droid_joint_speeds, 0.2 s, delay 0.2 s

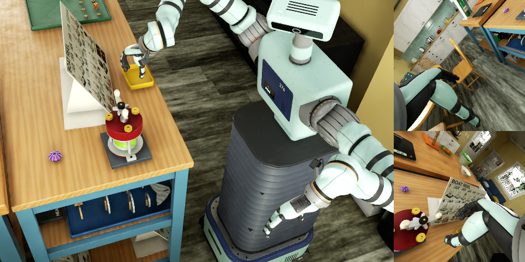R joints 138 52 -109 92 138 -119 156, 537 -174 299, -1 0 -100, 50 -87 0, 46, tips 13 9 105, 20 66 106, 5 69 105. L joints -27 84 66 123 121 -99 53, 356 449 248, 0 0 -100, -100 0 0, 81, tips 13 10 103, 18 -89 104, 3 -90 105. Torso joints 214. Base. Camera 854 865 1188, -33 -60 -73, -91 40 8

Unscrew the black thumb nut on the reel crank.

[-0.32, -0.18, 0.10, -0.17, -0.34, 0.22, -0.13, 0.58, 0.002, 0.015, -0.002, 0.000, -0.016, -0.002, 0.000, -0.015, -0.002, 0.00, 0.00, 0.01, 0.00, 0.00, -0.01, 0.00, 0.00, 0.000, 0.000, 0.000, 0.000, 0.000, 0.000, 0.000, 0.000, 0.000, -0.001, 0.000, 0.000, 0.00]
